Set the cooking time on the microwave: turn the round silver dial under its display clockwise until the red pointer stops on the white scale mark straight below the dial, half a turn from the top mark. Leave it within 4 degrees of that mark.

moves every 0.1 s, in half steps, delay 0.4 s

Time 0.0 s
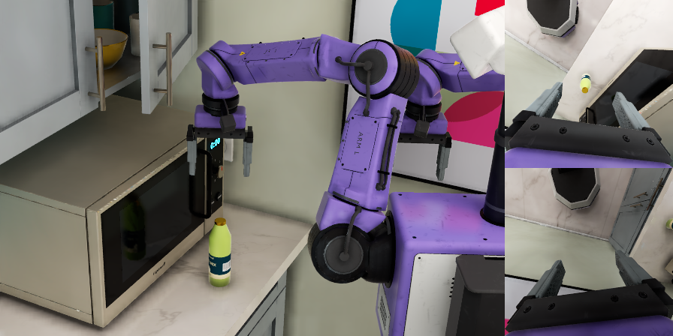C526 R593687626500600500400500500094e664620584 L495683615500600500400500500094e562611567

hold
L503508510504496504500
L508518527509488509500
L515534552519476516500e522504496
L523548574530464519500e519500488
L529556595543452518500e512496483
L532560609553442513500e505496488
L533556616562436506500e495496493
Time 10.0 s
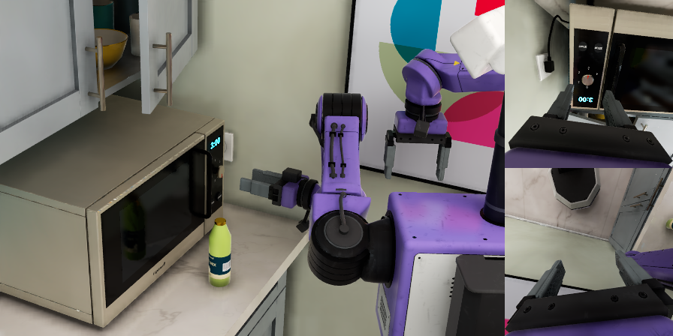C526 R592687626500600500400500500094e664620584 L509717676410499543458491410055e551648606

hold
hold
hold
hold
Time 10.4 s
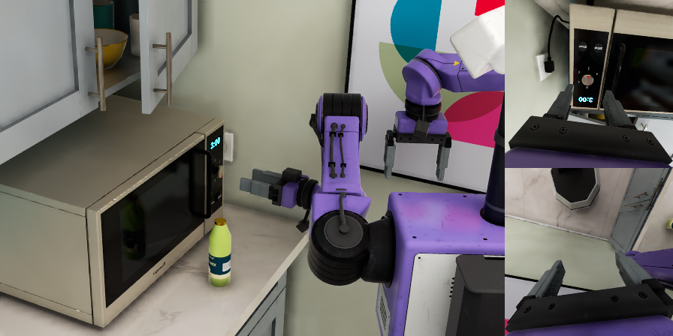C526 R592687626500600500400500500094e664620584 L509717676410499543458491410055e551648606

hold
hold
hold
hold
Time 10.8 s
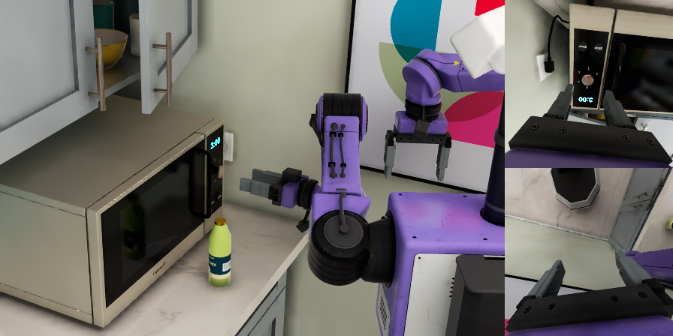C526 R592687626500600500400500500094e664620584 L509717676410499543458491410055e551648606

done
